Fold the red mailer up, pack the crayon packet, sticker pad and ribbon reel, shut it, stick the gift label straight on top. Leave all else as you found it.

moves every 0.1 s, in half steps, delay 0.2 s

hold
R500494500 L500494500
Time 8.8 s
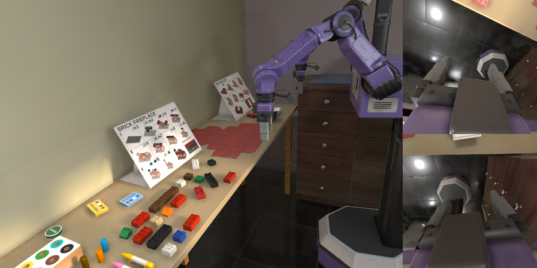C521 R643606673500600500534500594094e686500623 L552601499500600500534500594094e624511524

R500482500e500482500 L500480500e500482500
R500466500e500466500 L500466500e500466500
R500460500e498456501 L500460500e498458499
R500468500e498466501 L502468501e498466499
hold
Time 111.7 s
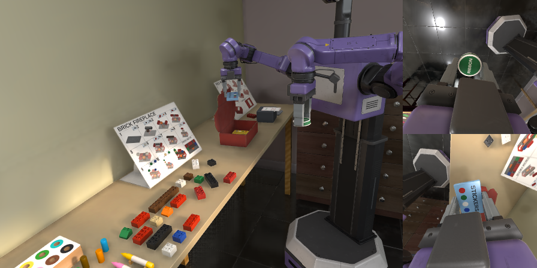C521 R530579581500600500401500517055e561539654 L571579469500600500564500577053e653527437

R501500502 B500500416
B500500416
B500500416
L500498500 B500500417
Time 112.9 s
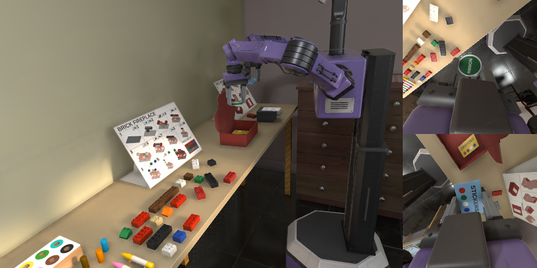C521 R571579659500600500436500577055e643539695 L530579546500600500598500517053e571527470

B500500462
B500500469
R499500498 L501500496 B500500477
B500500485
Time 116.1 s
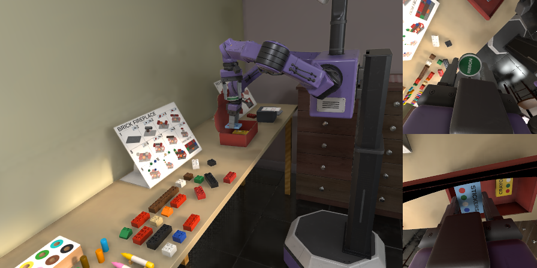C521 R532631616487599506544500590055e606551655 L529579567500600500600500501053e555528488

R500536500e498522499
R500572500e491546493
R502600501e489558489
R500602500e489562487
R502586501
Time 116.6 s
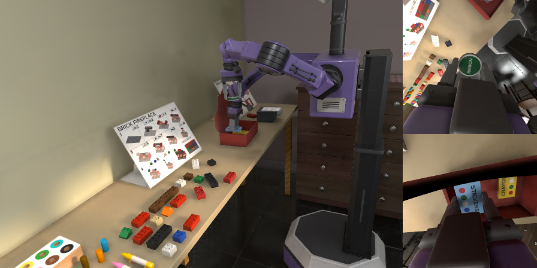C521 R532637616488599506544500590055e606554655 L529579567500600500600500501053e555528488

R502566499500500500508
R502540501
hold
hold
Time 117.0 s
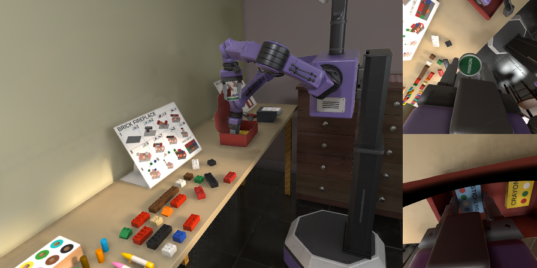C521 R532651616488599506544500590063e604562653 L529580567500600500600500501053e555528488

hold
hold
R500442500
R501386504e512434524 L502504507500502500500
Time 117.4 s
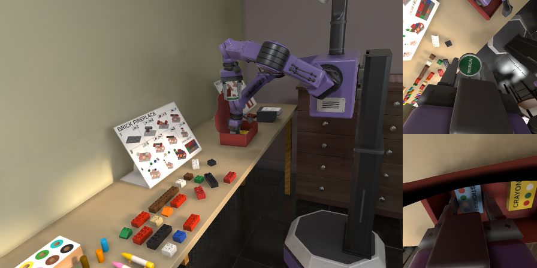C521 R532653616488599506544500590063e604564652 L529579567500600500600500501053e555528488

R511346522500498500500e525410544 L511532543502510499500
R523344544500492500500e540412563 L520562583506518500500
R537370575499464498500e557434587 L530588616509526498500
R550400601499436496497e573458604 L532600631509528498500
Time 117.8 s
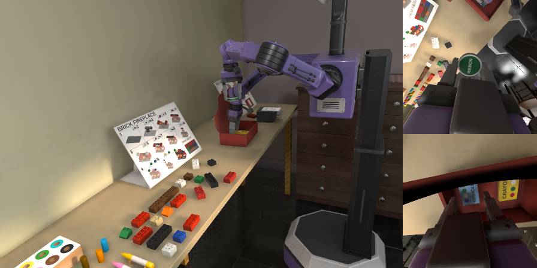C521 R533636617487599506544500590063e606556656 L529582570500600501600500498053e555528489

R562428626500416494500e590484617 L534604638509530498500
R570442642500410494497e600500616 L534604638511530499500
R576448652499408496500e612510611 L536604637511532497500
R579450655499410496500e614514596 L535604634513532497500
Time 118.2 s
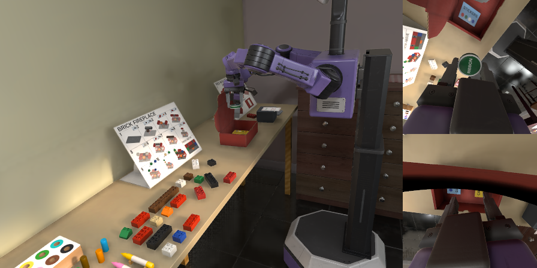C521 R540620633487599502512500599056e616547671 L534597591502600504599499483053e548530504

R581452656500410494500e612516581 L534602632511530499500
R578454653500412494497e602516564 L533598628511528499500
R571458640500418494500e588514548 L527590609511526499500
R563462624499428496497e573512535 L523582588509520498500
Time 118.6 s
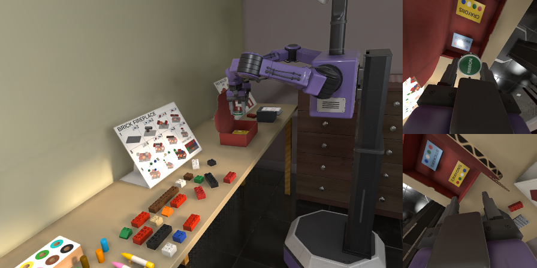C521 R553612658490599496463500593053e635549687 L539614612504600508594499466053e543538523

R551470600499442496500e556510524 L515572558506514500500
R539476575501456496500 L508560531
R526486549501472498500 L503542513
L501522504
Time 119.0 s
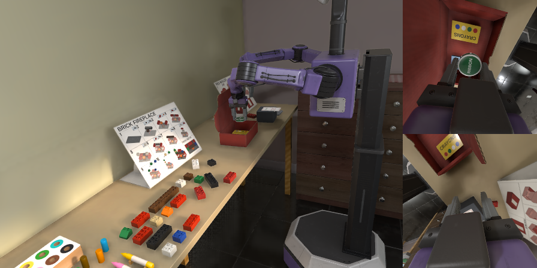C521 R562606677495600492431502572051e648551694 L543627625506599511590499456053e543547538

hold
L500502500502500501500
hold
hold
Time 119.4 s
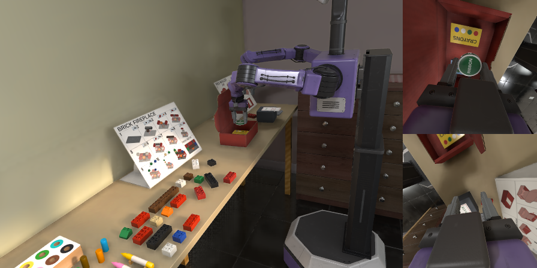C521 R565605681496600492425502566051e651551695 L543631626506599512590500456053e543550540

hold
L500536500
L500572500
L502600501e500556516
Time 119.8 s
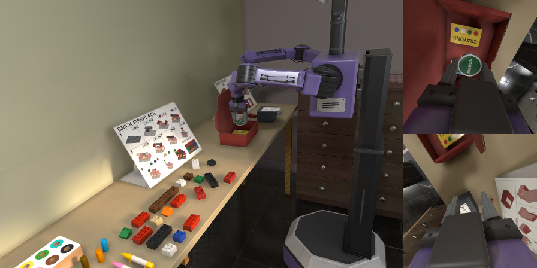C521 R565605681496600492425502566051e651551695 L543631626506599513590500456053e543550540

L500602500e501558519
L500588500e502552515
L501566498500500500508e503536513
L501540498e503522505
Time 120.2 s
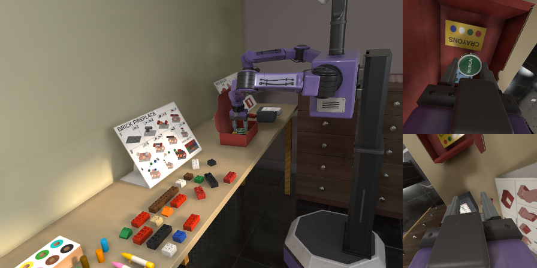C521 R565605681496600492425502566051e651551695 L543646627506599512590500456053e543557542

Le501514504
hold
hold
hold
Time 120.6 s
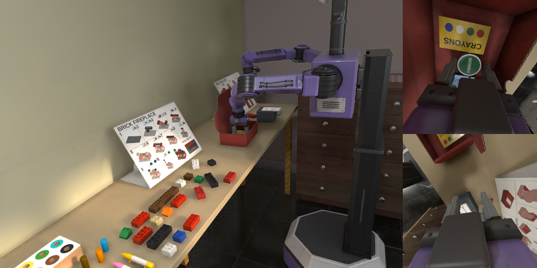C521 R565605681496600492425502566051e651551695 L543652626506599512590500456061e543562544

hold
Le499510498
Le497524489
Le496540484
Le497544481
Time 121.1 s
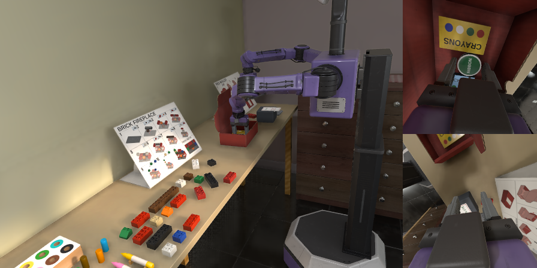C521 R565605681496600492425502566051e651551695 L543652626506599512590500456061e543563544

hold
hold
hold
hold
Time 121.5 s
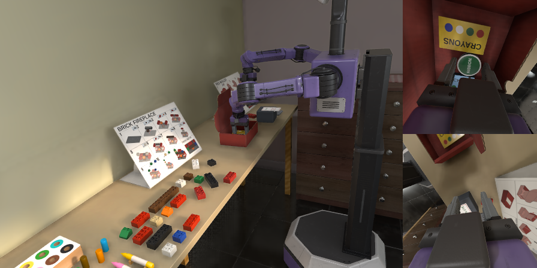C521 R565605681496600492425502566051e651551695 L543652626506599512590500456061e543568541

hold
R487486457500492500500 L500452500
R473474418500482500493 L499402498e492448485
R444466403499474502500e431486470 L493362488e491430466
R419472417497470503490 L486356469500498500500e489424451
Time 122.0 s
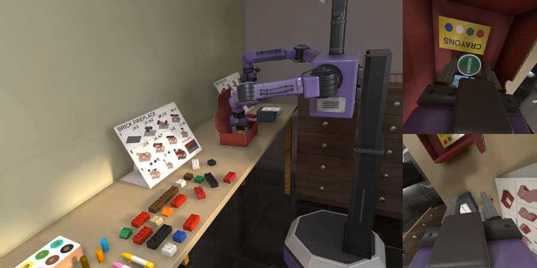C521 R564604680496600492424502565051e650551695 L543651626506599512590500456061e543568541

R405482455495472505500 L472366444498494499500e489430435
R402494487495476505500 L458380420496490501493e492434419
R415498507495480505500 L448392402494490500500e495444405
R432502512495486503500 L445400391494488500488e501448399
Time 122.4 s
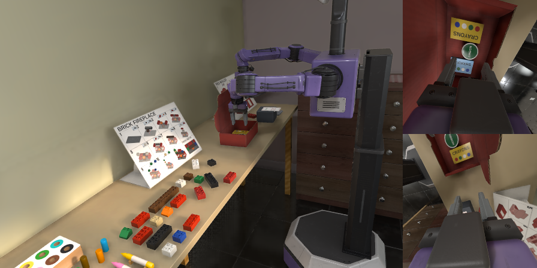C521 R554600667496599490415502553041e638549689 L541630622506599513590500457061e541557534

R456500510 L443404386494488500500e507454400
R477502506499496502500 L440408390494490498495e512462406
L425414410e511474430
L410426442499502498496
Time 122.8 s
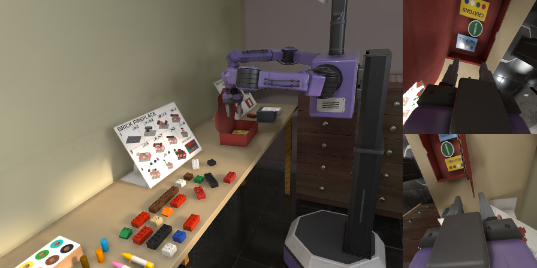C521 R542600668496599487411503545041e627551683 L532613607504599511593500463049e540548518

L404452486501508498500
L407476522503514497500
R499500502 L422492540505516497500
L438500543505514497500
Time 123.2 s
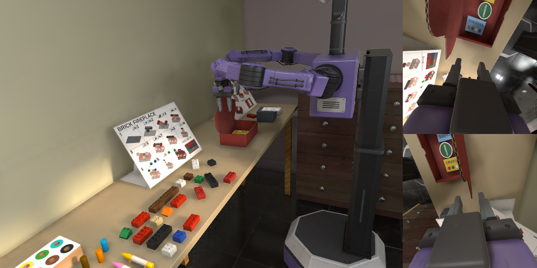C521 R541600668495599487410502544041e627552682 L519600596505599510593499464040e541545510

L463502529
L481502515502506501500
hold
L498500501
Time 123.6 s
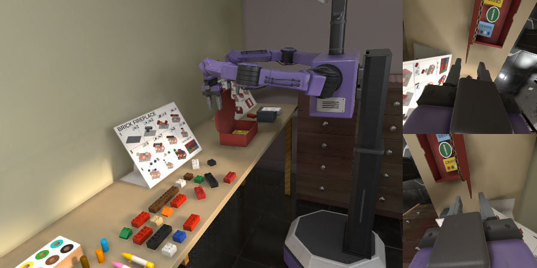C521 R540600669495599487410502544041e627552682 L508600602508599511590498456040e541546520

hold
hold
hold
hold
R500526500 L500526500e497520497
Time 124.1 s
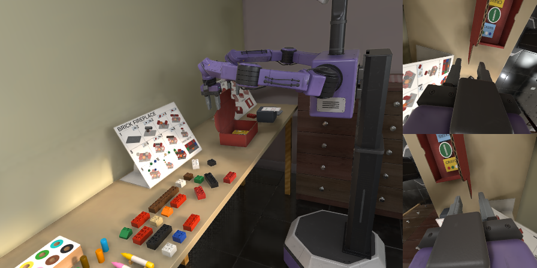C521 R540600669495599487410502544041e627552682 L507600602508599512589498455040e541546521

R500552500 L500554500
R502572501 L501572498
R500570500500500500489 L501570498500500500490
R502550501 L502548499
L502526499
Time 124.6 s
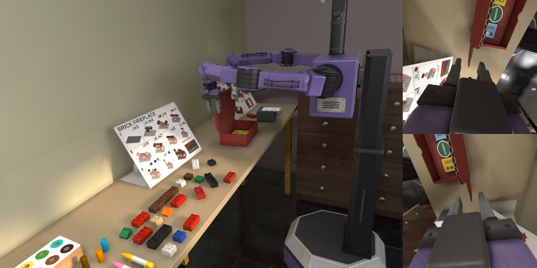C521 R541606669496599487410502544041e627554683 L507606602508599512589498455040e540550521

hold
R500502500500500500470 L500502500500500500470
R500500500
hold
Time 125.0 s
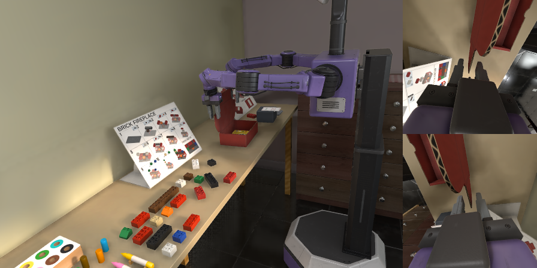C521 R541612669496599487410502544030e627557683 L508612602508599512589498455030e540552520

hold
R502500499499504502500 L504500499499496502500
R512500493501522504500 L514500496503478505500
R523502486503544511500e543492531 L526502491506454510500e502488455
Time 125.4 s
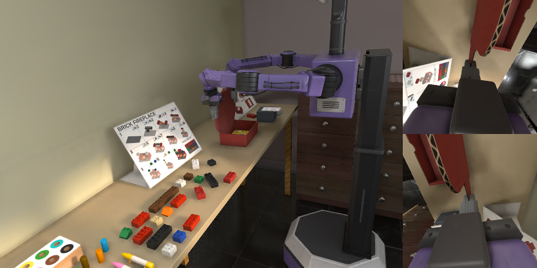C521 R541612669496599487410502545002e627557683 L507612602508599512589498455002e540552520

R537504473505574518500e567486544 L543504487510424515500e508478436
R546508463504598524500e577480544 L558506487515400519500e511472430
R548512453500616529500e574476540 L567512492522384519500e513470437
R547516445497626534500e559472527 L571516497528376518500e513464460
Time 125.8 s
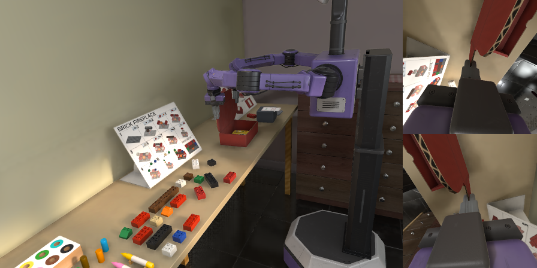C521 R543612667488599491421496561002e633555687 L511612601500599515597504474002e540550514

R540520440492630537500e535474514 L571520507535372516500e510464488
R532522438487628540500e510478501 L568522515540372513500e506464516
R521524439482624543500e488482490 L561522521545374511500e502470538
R514526444479614546500e473490484 L552524523549386512500e499478554
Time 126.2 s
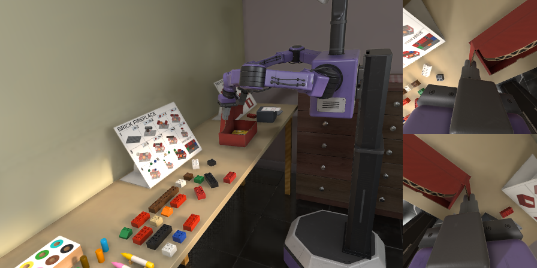C521 R551614659469595506478487597002e643551692 L521614600477595521590513541002e542545506

R514532458490578549500e480504490 L542530514545422523500e497490547
R523538471504540553500e494522500 L535538500538460536500e495508534
R528548481519514557500e500544506 L532548488533486551500e489530530
R532556484526504561500e496564505 L531554486531496559500e487552546
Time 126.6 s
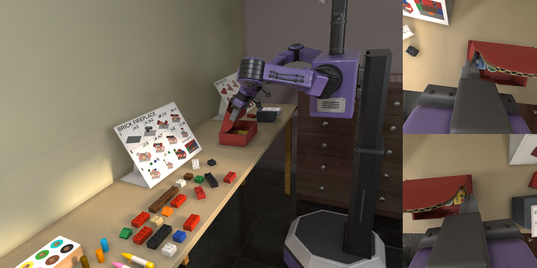C521 R554618650455586523542498591002e640549691 L530618603455586523547502588002e542541513

R527560487528502562500e490580497 L527558487531498561500e485572554
R522556489525500559500 L521554491530498556500e488584563
R515540492517500542500 L516538494522498539500
hold
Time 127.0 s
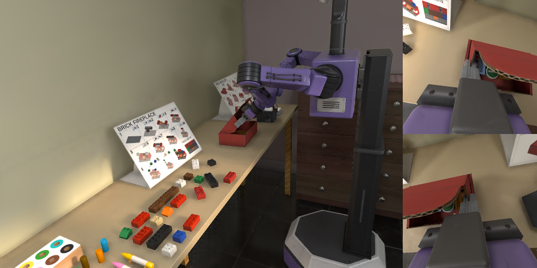C521 R558626648431564535546501589002e640558691 L535626601431564534543499590002e540548519

hold
hold
L500502500
hold
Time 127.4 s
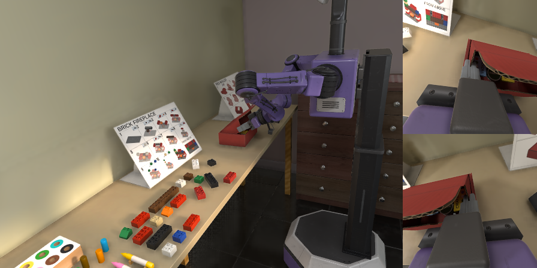C521 R560631647421547540546503589002e638566690 L537631600421547539543497590002e539556525

hold
hold
R502500501499500502518
hold
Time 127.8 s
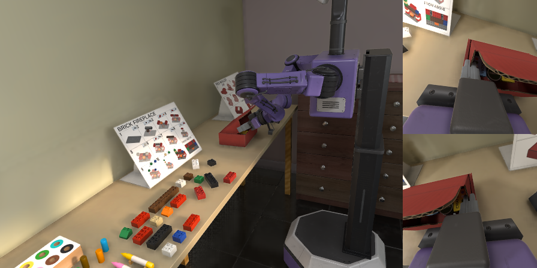C521 R560631647421547540546502589002e638566690 L537631600421547539543497590002e539556525

hold
R500500500500500500500
R502498499
R505492497500502500500
R522480489502502499500
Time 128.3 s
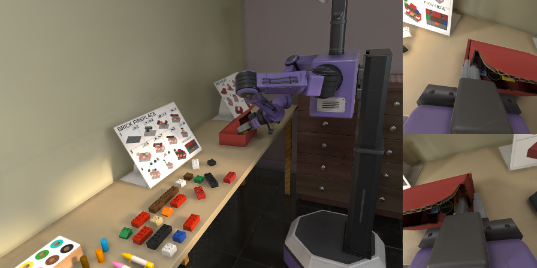C521 R560631647421547540546503589020e638566690 L537631600421548538542498590002e539556525

R543464481504500499500
R560458502507494483500
R564460553508490458500 L500498500501500502500
R553468592510478434500e625404541
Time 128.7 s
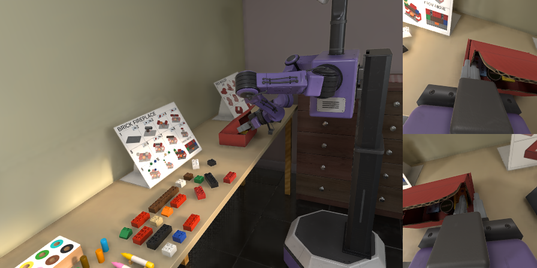C521 R563629645422547540547502588020e639566691 L537631600421548538543498590002e539556525

R536470601512462420500e631400530
R518466584509442417500e606390507
R503454557501430423500e574388490
R490440535490422431508e546410484
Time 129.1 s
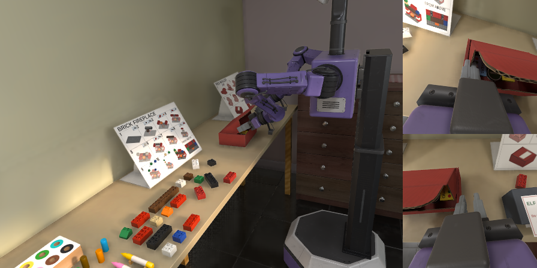C521 R572624656434566537535484592020e655553696 L537631600421547539543498590002e539556525

R482426512481416434500e513438483
R477416494475410435513e476460483
R470412465465404438500e432474477
R462414435454400441524e393486468
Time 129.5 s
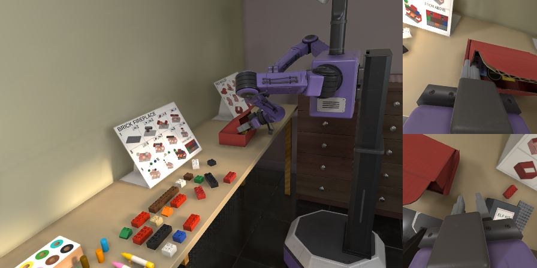C521 R572616664458590514488479597028e664538695 L537631600421547538543498590002e539556525

R451430399447404446500e359500454
R443450372445412453522e337518438
R436482351452430464500
R431510346461450475506
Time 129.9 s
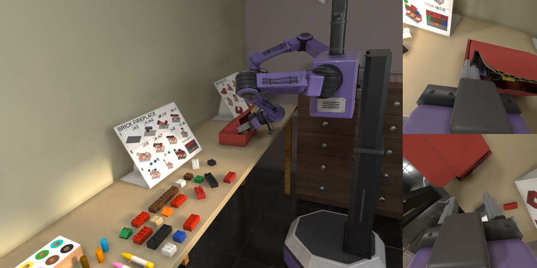C521 R567603657493598481439511578061e650535691 L537631600421547538543498590002e539556525

R437534354471466484500
R451548370479478488504
R472556399487486494500e434548448
R491558427
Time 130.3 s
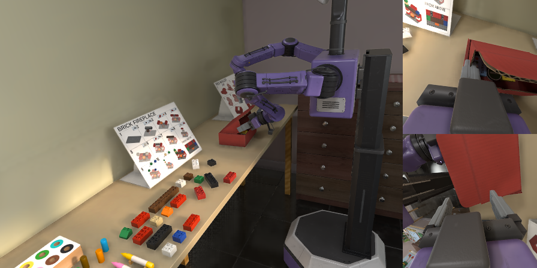C521 R556603634520590460421539548090e625540678 L537631600421547538542498591002e539556525

R500544456
R502526478
hold
R501504498
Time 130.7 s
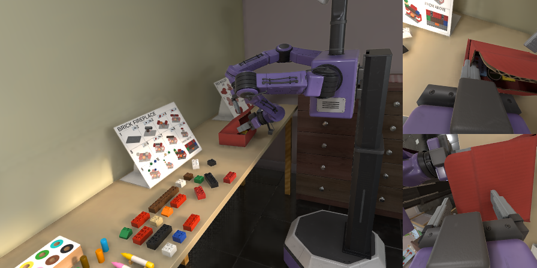C521 R553611620525587457420544541094e617547671 L537631600421547538543498590002e539556525

hold
hold
R499502504497498495500
R498504508496496493500 L500500500502500501518
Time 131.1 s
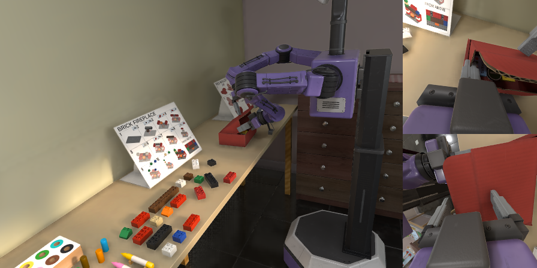C521 R553613619525587457420543541094e617547671 L537631600421547538543498590002e539556525

hold
R499504504
hold
hold
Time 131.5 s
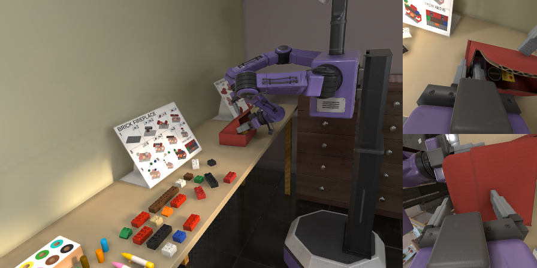C521 R553613620528585456420546539094e616548670 L537631600421547539543497590020e539556525

L504496501
R502502501 L510488501
L530474490498502501500e499500489
L543460473492504500500e498504464
L518458436472506488500e503474414
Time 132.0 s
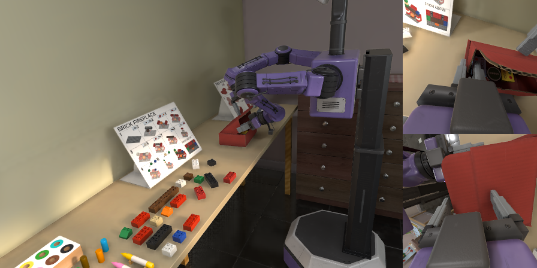C521 R553613620528585456420546539094e615549670 L537631600420547539543497590020e539556525

L478464407453512474500e519428366
L446472404435528465500e541378354
L433478421426548459500e562354376
L429484457437566459500e568360419
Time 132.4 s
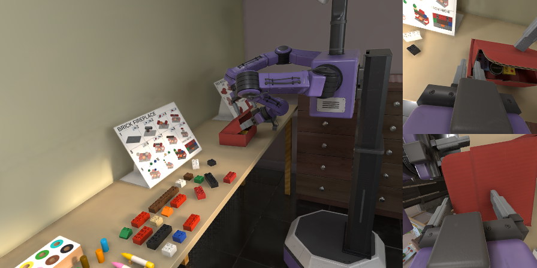C521 R553613620528585455420546539094e615549670 L540625592424555535545506589020e540553514

L425490487453574462500e562380465
L421496509468576466493e546406507
L416500524479572471500e520448526
L415504536486570475500e492504521
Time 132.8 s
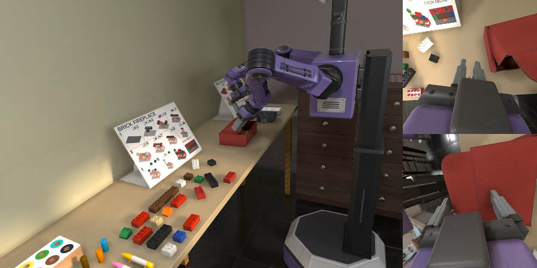C521 R553613620528585456420546539094e615549670 L529623582449581528573523565020e549531498

L417508545490570476494e467554514
L416516562493574473500e447598525
L417524582497582468495
L427530598504580464500
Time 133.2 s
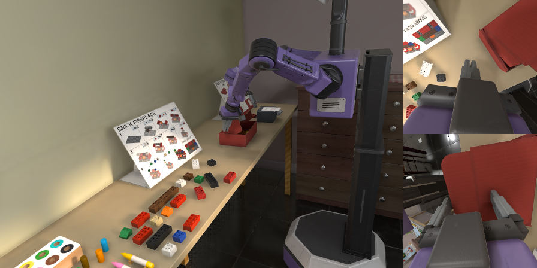C521 R553613620528585456420546539094e615549670 L516624587474591533594516529004e550528502

L446532605510572465500
L460530605513564468500
L491534612513554475500
L524542623514542479500
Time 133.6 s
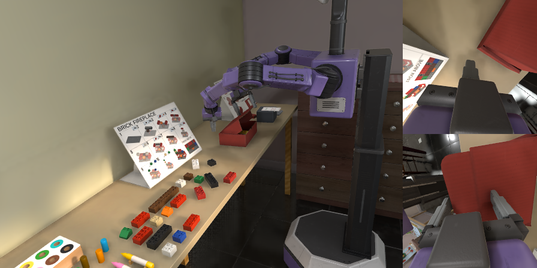C521 R553613620528585456420546539094e615548670 L503628601506593536599498488000e541547514

L552548625512530487500
L567548616510520493500
L567540596509512498500
L560532575506508500500
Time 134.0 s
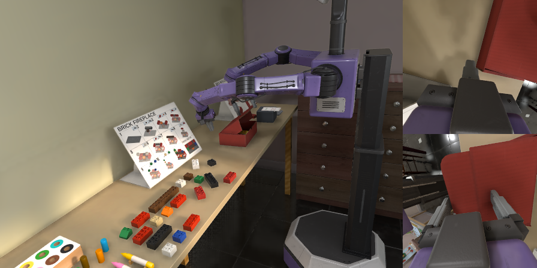C521 R553613620528585456420546539094e615548670 L503634619528588538592487462000e542563538

L540522551
L523512527
hold
L503502503
